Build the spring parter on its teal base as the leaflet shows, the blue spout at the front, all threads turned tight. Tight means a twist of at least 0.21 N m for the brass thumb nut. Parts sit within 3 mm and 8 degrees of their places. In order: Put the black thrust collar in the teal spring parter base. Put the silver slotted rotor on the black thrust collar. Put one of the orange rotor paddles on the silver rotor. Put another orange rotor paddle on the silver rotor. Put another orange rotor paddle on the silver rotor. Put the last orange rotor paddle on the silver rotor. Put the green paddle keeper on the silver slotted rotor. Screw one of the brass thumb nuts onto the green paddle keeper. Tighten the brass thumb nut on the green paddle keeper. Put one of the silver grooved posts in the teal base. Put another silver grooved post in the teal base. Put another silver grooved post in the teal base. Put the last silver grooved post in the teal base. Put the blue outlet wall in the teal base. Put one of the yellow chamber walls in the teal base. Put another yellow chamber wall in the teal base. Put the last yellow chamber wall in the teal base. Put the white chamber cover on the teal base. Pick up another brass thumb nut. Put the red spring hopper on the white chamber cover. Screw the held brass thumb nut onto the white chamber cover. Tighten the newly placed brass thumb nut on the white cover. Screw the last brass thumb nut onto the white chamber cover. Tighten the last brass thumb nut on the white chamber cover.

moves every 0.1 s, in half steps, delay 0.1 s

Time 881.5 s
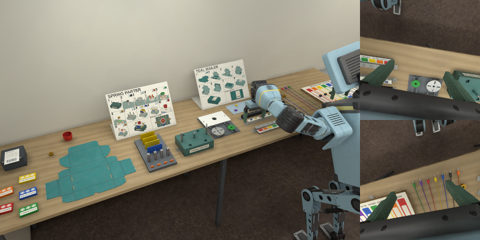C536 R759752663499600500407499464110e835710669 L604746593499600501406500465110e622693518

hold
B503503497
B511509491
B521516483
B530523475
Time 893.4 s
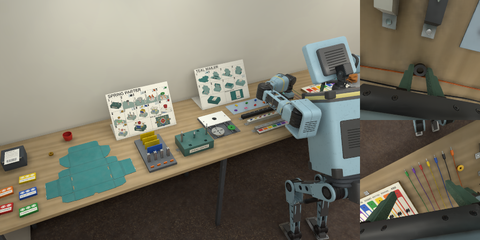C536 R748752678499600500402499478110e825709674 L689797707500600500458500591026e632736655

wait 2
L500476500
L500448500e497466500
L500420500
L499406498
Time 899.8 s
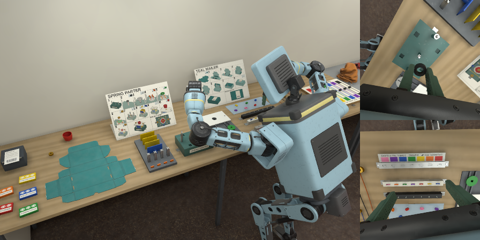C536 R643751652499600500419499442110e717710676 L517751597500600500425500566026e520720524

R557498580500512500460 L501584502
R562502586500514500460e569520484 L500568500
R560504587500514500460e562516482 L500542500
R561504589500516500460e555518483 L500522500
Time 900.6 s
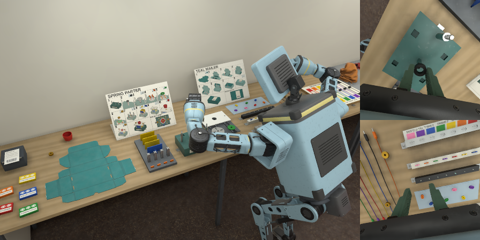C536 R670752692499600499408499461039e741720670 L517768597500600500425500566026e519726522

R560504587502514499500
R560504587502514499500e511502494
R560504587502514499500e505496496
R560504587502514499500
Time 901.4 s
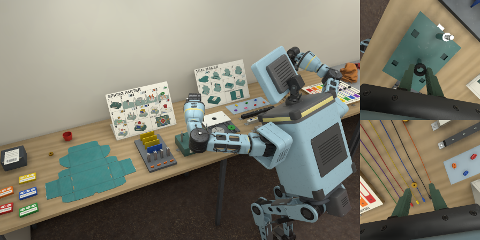C536 R695754729500600499402500481039e740721671 L517768597500600500425500566026e519726522

R524508537503506500500
R509504518
hold
hold
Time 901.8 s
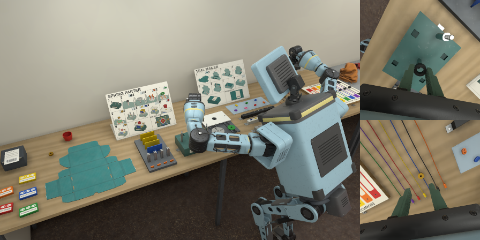C536 R700756736500600500401500485039e738721672 L517768597500600500425500566026e519726522

hold
R500500500500502500500 L502500499
L503502498
L503504498
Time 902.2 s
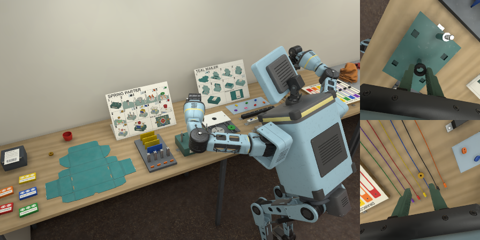C536 R700756736500600500401500485039e738721672 L517768597500600500425500566026e519726521

L500508497
L500510497
L500512500e500496500
L500512500
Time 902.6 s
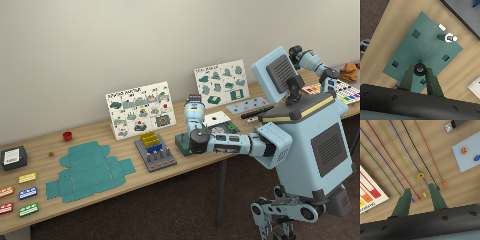C536 R700756736500600500401500485039e738721672 L517770597500600500425500566026e519726521

L500510500
R500502500 L500512500
L500510500
L500510500
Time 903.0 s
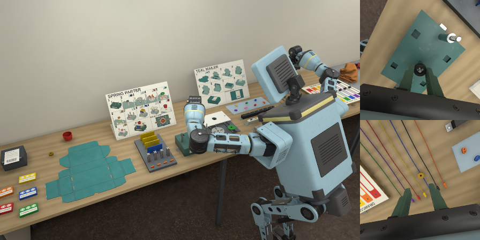C536 R700756736500600500401500485039e738721672 L517773597500600500425500566026e519727521

L500512500
L500512500
L502512499
L500512500
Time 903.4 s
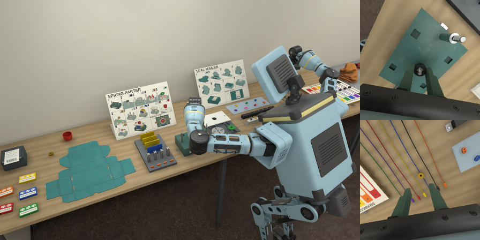C536 R700756736500600500401500485039e738721672 L517775597500600500425500566026e519728520

L500512500
L500510500
L500510500
L500512500
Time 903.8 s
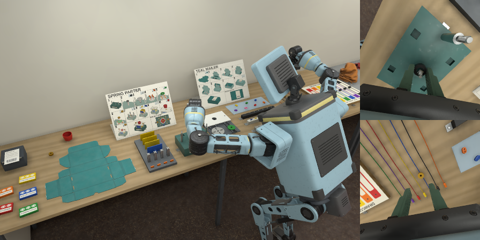C536 R700756736500600500401500485039e738721672 L517778597500600500425500566026e519729520

L500512500
L500510500
L500510500
L500512500
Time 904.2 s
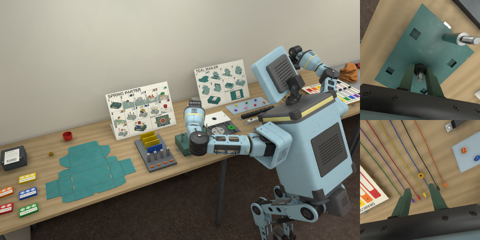C536 R700756736500600500401500485039e738721672 L517780597500600500425500566026e519730520

L500512500
L500508500
hold
hold
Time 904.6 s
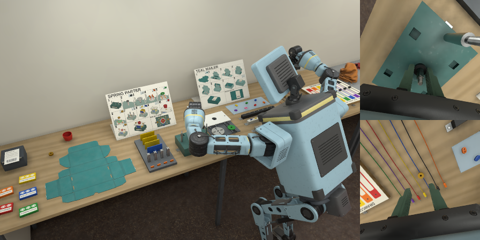C536 R700756736500600500401500485039e738721672 L517782597500600500425500566026e519730520

L500502500500500500512
hold
L500500500
hold
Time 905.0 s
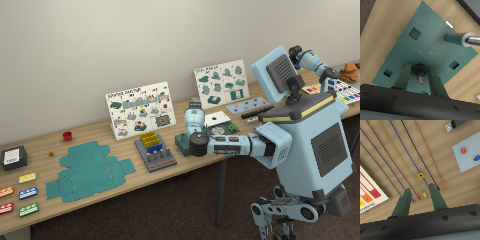C536 R700756736500600500401500485039e738721672 L518782597500600500425500566038e519730520

hold
hold
L500474500500498500500
L501446502500494500500
L506428505501482502500
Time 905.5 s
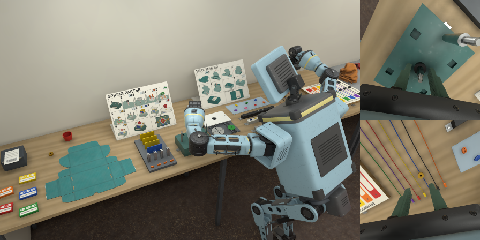C536 R700756736500600500401500485039e738721672 L518776597500600500423500564038e519729520

L513422510500470500500e501466514
L528428519500464500500e505460526
L543438530498462501540e505470539
L556458540498462501540e507478548
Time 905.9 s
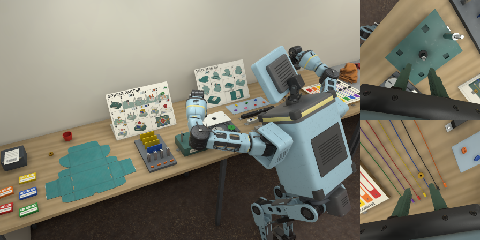C536 R700756736500600500401500485039e738721672 L525759602499600500408499539050e520722526

L564474547500462500540
L568492549500462500538
L571502549500462500500
L571512549500462500500
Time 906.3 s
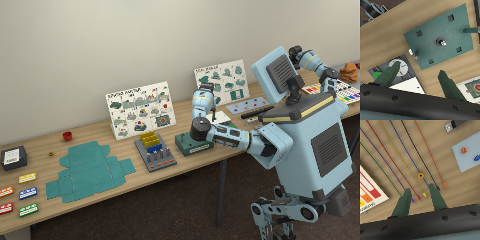C536 R700756736500600500401500485039e738721672 L538758612499600499401500515095e522719539

L567516547501462502500e516492553
L564528547503462500500e518494552
L557542541502464499500
L546558533500464500500
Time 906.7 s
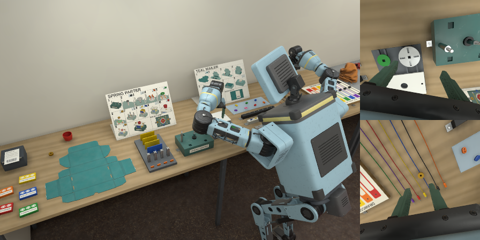C536 R700756736500600500401500485039e738721672 L552764622499600500401499486095e526718551

L535570526500462500500
L524578514502464499500
L511576507502470499500
L504560502502484499500
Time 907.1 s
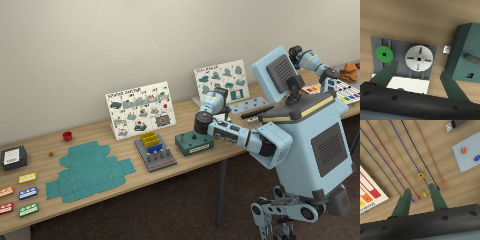C536 R700756736500600500401500485039e738721672 L558782626500600500409500459095e527726556

L500544500500494500500
L500522500
L500506500
hold
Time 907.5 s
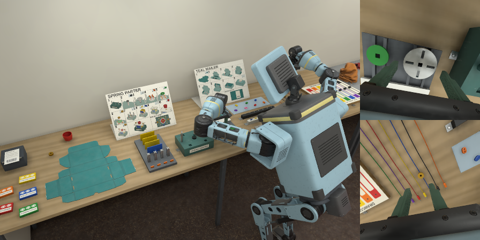C536 R700756736500600500401500485039e738721672 L558786626500600500409500458095e527729556

hold
L499520498e500502500
L499538498
L499540498
L500532500
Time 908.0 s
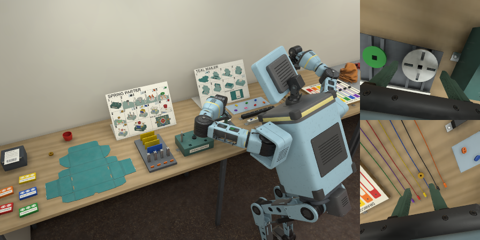C536 R700756736500600500401500485039e738721672 L558791626500600500409500458095e527731556

L500518500
hold
hold
L500500500500502500474
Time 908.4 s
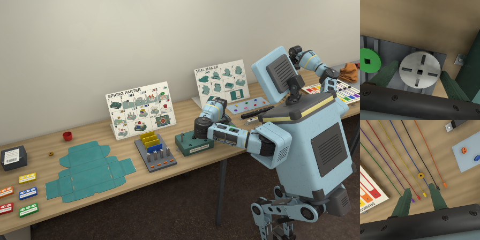C536 R700756736500600500401500485039e738721672 L558794626500600500409500458095e527733556

hold
hold
hold
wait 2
L500478500
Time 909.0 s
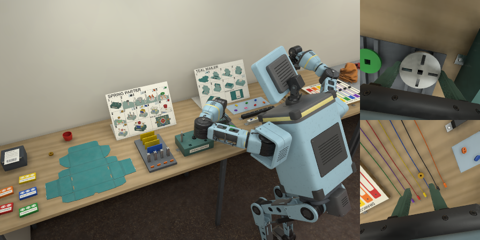C536 R700756736500600500401500485039e738721672 L558794626500600500409500459083e527733556

L500452500
L498424497
L494410495e499454493
L484404489e497448482
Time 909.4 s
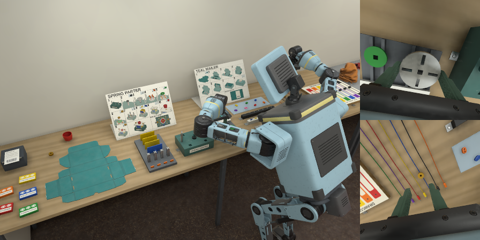C536 R700756736500600500401500485039e738721672 L557782625500600500409500459083e526726555

L472410481
L457420470
L443432463
L433450453
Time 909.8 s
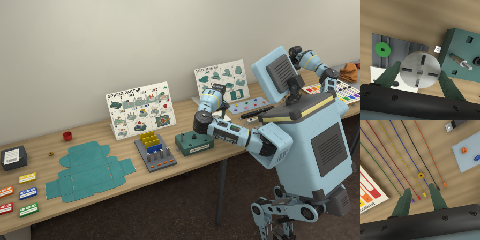C536 R700756736500600500401500485039e738721672 L550764620500600500409500459083e524718547

L425464449
L423478446e485496435
L420488446e488498436
L420502446e489510437
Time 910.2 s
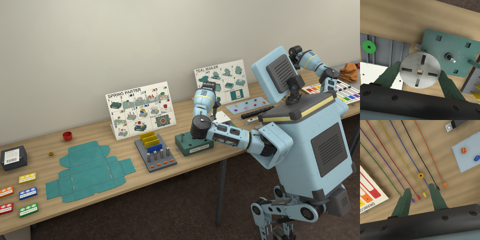C536 R700756736500600500401500485039e738721672 L533756609500600500409500459083e521717532

L424516448e491516443
L440536458e493520452
L461556472e495522468
L480554488
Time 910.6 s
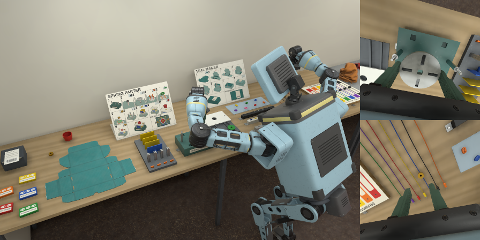C536 R700755736500600500401500485039e738721672 L519762598500600500409500459083e520722522

L495538496
L500518500
hold
hold
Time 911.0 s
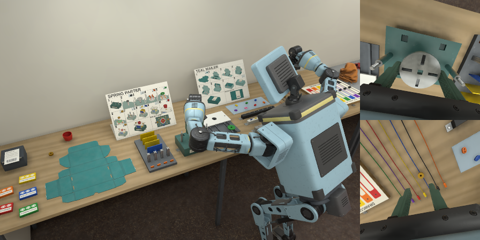C536 R700756736500600500401500485039e738721672 L517769597500600500409500459083e520724521

hold
L500502500
L500506500
L500510500
L502512499
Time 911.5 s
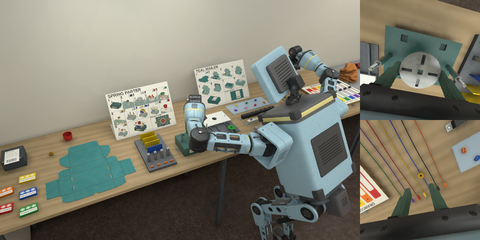C536 R700756736500600500401500485039e738721672 L517771597500600500409500459083e520725521

L502512499
L500510500
L500508500
L500508500
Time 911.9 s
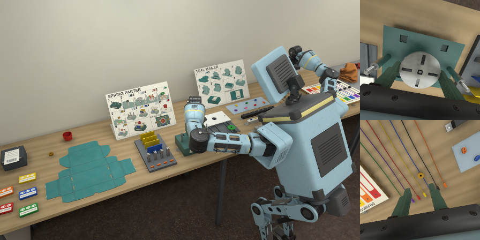C536 R700756736500600500401500485039e738721672 L517773597500600500409500459083e519725521

L500510500
L500510500
L500510500
L500510500
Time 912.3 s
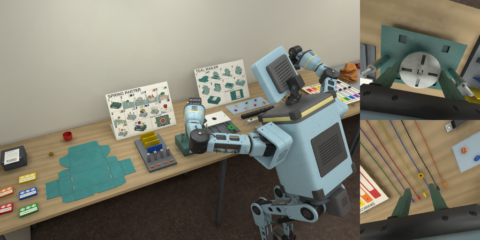C536 R700756736500600500401500485039e738721672 L517776597500600500409500459083e519726520

L500512500
L500512500
L500510500
L500510500
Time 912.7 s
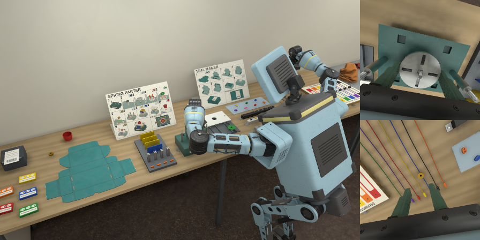C536 R700756736500600500401500485039e738721672 L517778597500600500409500459083e519727520

L500510500
L500510500
L500510500
L500508500
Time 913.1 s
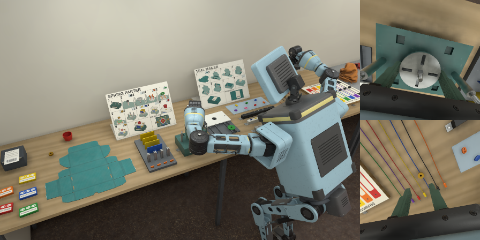C536 R700756736500600500401500485039e738721672 L517780597500600500409500459083e519728520

L500504500
hold
hold
L500500500500502500510
L500500500500502500509
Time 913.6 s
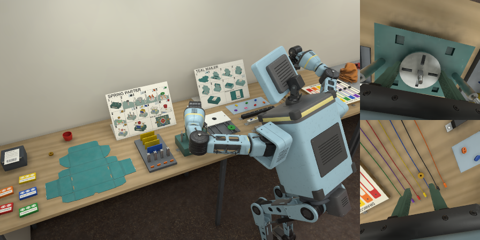C536 R700756736500600500401500485039e738721672 L517781597500600500409500460092e519729520

hold
hold
hold
hold
L500476500
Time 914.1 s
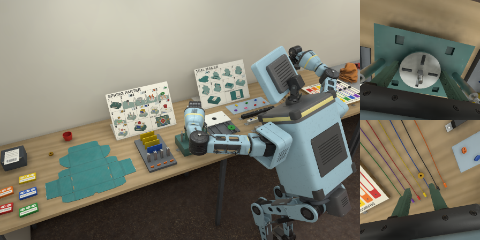C536 R700756736500600500401500485039e738721672 L517781597500600500408500460092e519729520

L500446500
L500418500500502500500e501468504
Re500496500 L498404497500508500500e504460505
L482408486500524500500
